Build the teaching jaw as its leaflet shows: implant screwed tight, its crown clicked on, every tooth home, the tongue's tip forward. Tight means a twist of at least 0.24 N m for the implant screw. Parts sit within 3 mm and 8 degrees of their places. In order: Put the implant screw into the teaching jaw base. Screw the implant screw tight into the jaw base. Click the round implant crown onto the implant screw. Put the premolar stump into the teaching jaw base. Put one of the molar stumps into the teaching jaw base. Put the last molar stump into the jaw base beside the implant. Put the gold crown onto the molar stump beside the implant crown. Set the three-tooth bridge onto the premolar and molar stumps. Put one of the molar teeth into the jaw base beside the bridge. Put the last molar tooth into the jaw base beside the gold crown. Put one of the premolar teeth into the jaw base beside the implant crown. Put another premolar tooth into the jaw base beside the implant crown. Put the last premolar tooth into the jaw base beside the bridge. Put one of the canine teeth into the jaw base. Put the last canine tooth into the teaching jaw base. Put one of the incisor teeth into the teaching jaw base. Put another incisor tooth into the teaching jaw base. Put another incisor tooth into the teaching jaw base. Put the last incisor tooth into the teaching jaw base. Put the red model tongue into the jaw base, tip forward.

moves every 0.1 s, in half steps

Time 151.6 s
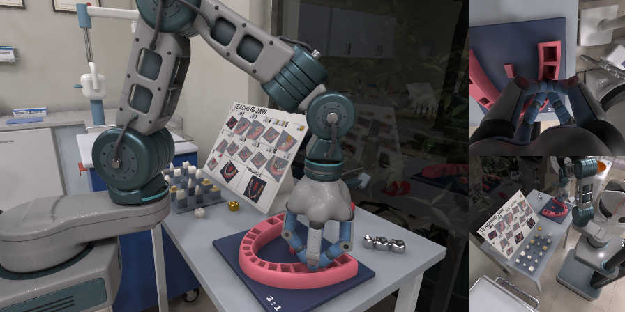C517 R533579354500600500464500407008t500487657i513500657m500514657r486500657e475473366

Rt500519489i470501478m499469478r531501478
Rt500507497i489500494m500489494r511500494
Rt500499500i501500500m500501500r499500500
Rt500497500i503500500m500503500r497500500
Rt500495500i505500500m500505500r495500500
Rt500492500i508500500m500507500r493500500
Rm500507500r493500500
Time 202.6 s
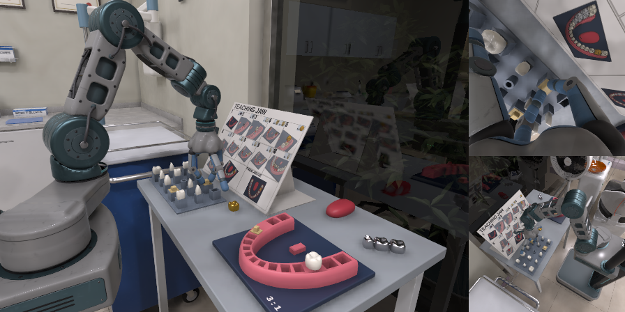C517 R474581457498600503551503414160t500374636i514500659m500626636r485500659e431475416

R500470500
R500450500
R502438496
R511442480500510500500
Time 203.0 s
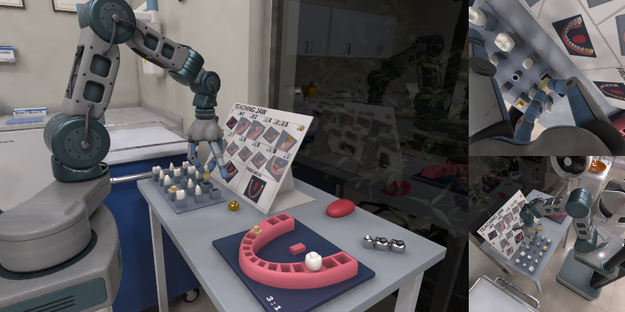C517 R474571457498600503550504414160t500374636i514500659m500626636r485500659e428473413

R522456457500522500500
R534474432500536500500
R547488410500548500500
R556496394498558501500
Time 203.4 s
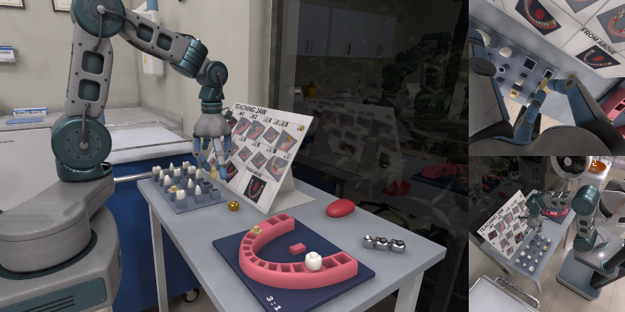C517 R482566441500600504523504403160t500374636i514500659m500626636r485500659e426471406

R561498386498562501500
R563500385498562501500
R565500384500562500500
R567502385500562500500
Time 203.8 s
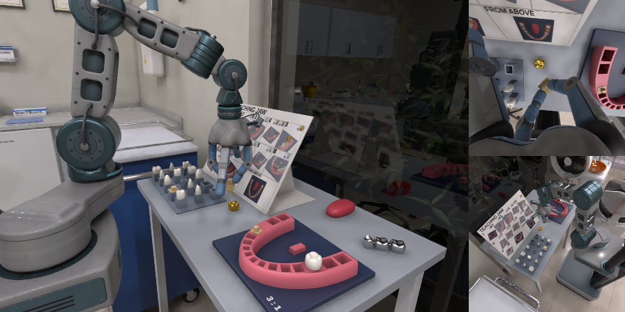C517 R496566417501600504478504403160t500374636i514500659m500626636r485500659e431470400

R568502387500562500500
R572500389498562501500
R576500396498562501500
R575500422499556498500
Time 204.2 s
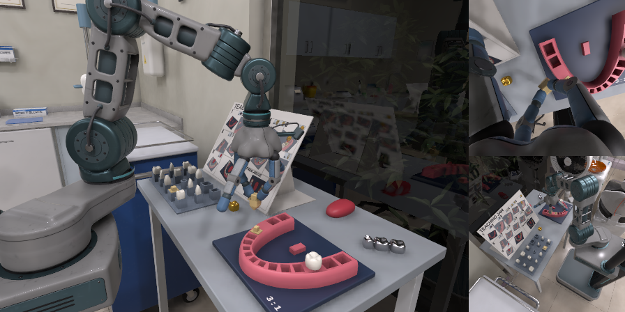C517 R511566395501600503437503422160t500374636i514500659m500626636r485500659e443471395

R570500453499546498500
R547500494499532498500
R525500520499522498500
R508500521
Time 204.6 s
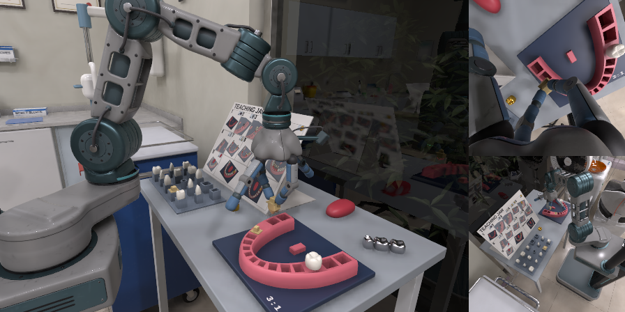C517 R520566394503600502421503438160t500374636i514500659m500626636r485500659e452472393

hold
hold
hold
R498500501500500500500
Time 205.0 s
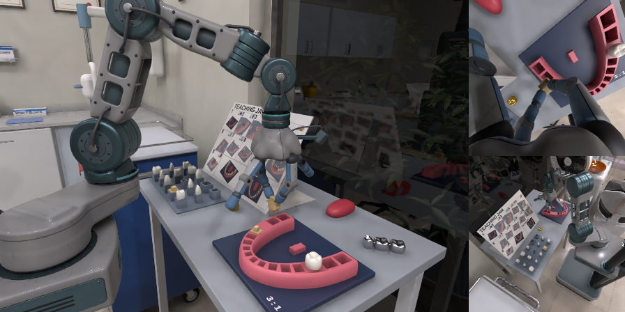C517 R520566394503600502421504438160t500374636i514500659m500626636r485500659e451473393

R500510500
R500530500e509512504
R500548500
R499552503
